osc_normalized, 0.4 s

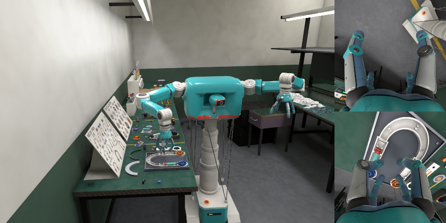R 496 -385 901, 0 -1 -100, -96 28 0, 40, tips 0 -27 123, 27 0 123, 0 27 123, -27 0 123. L 394 360 1071, 0 0 -100, 0 -100 0, 126, tips 0 73 123, 73 0 123, 0 -73 123, -73 0 123. Base. Camera 1729 -404 1516, -95 3 -30, 4 100 -2

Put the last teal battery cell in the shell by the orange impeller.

[-0.266, -0.181, 0.002, 0.004, 0.004, 0.827, 0.36, 0.000, 0.000, 0.000, 0.000, 0.000, 0.000, 0.000, 0.000, 0.000, 0.000, 0.000, 0.000, 0.000, 0.000, 0.000, 0.000, 0.000, 0.000, -1.00, 0.000, 0.000, 0.000, 0.000, 0.000, 0.000, 0.000, 0.000, 0.000, 0.000, 0.000, 0.000, 0.000, 0.000, 0.000]
